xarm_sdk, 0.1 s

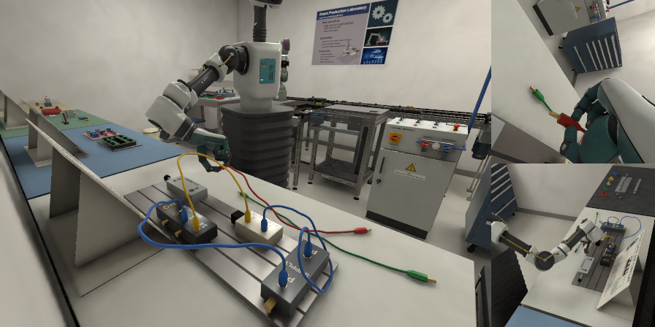R 470 -412 113, 50 18 -85, -22 97 7, 1, tips 19 34 106, 18 57 108, 7 45 63, -10 44 56, -22 42 51. Base. Camera 1033 -638 385, -81 44 -38, 47 88 0
arm.set_servo_cartesian([470.1, -411.8, 112.7, 175.3, 31.4, -169.6])
arm.set_gripper_position(11)
arm.move_thumb(19.2, 34.5, 106.0)
arm.move_index(18.5, 56.5, 108.4)
arm.move_middle(6.7, 44.8, 62.8)
arm.move_ring(-10.0, 43.7, 56.0)
arm.move_little(-21.7, 42.0, 51.0)
base.move(0.0, 0.0, 0.0)

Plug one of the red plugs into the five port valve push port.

arm.set_servo_cartesian([468.3, -418.6, 114.3, 175.3, 31.6, -169.8])
arm.set_gripper_position(0)
arm.move_thumb(20.6, 47.9, 98.9)
arm.move_index(21.1, 44.5, 102.1)
arm.move_middle(6.7, 44.8, 62.9)
arm.move_ring(-10.0, 43.7, 55.9)
arm.move_little(-21.8, 41.9, 50.6)
base.move(-0.2, -0.1, 0.0)
